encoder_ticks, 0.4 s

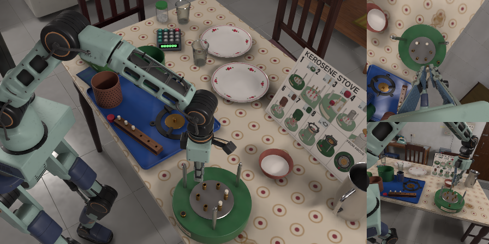R joints -16 38 -14 81 9 63 -12, 594 73 998, 0 0 -100, 23 -97 0, 11. Torso joints 370. Base. Camera 803 -515 1958, -26 60 -76, 93 38 -2
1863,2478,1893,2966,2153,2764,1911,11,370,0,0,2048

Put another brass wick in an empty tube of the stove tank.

1888,2586,1889,2934,2186,2686,1882,6,371,0,0,2048
